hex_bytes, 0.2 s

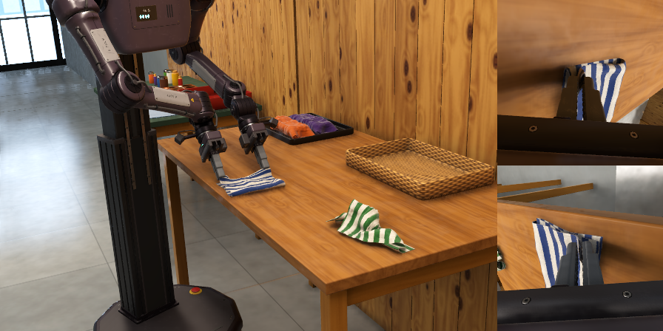R -119 558 1678, 27 74 -61, -30 67 68, 5. L 14 556 1731, 27 74 -61, 30 -67 -68, 6. Base. Camera 588, -2 30 95, 100 6 0

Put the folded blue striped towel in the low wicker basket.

8008097EF800800800E9A7F77F47F9800800800EC6800800800
